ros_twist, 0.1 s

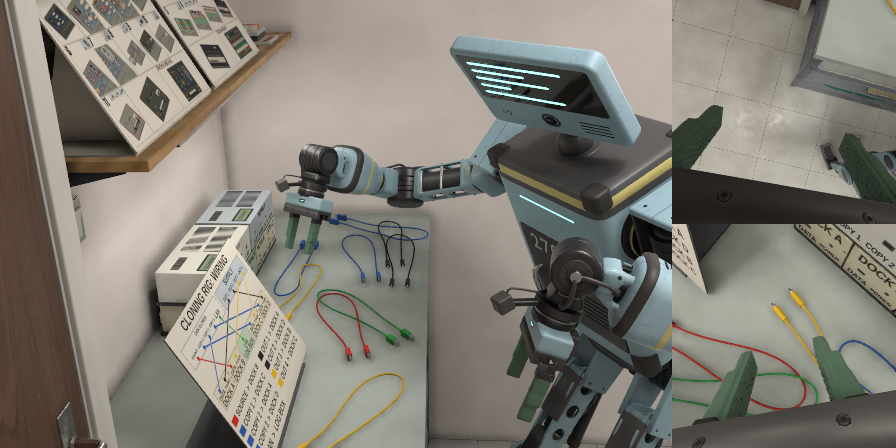R 527 -424 164, 37 20 -91, 42 -91 -3, 54. L 471 371 224, 31 -12 -94, -46 -89 -4, 110. Base. Camera 1081 1190 900, -35 -86 -37, -92 39 -5

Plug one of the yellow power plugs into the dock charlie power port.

right_twist: {linear: {x: 0.106, y: -0.043, z: -0.125}, angular: {x: 0.11, y: -0.13, z: 0.89}}
right_gripper: {position: 0.037}
left_twist: {linear: {x: -0.020, y: -0.063, z: 0.005}, angular: {x: 0.07, y: 0.09, z: -1.01}}
left_gripper: {position: 0.110}
cmd_vel: {linear: {x: 0.000, y: 0.000}, angular: {z: 0.00}}
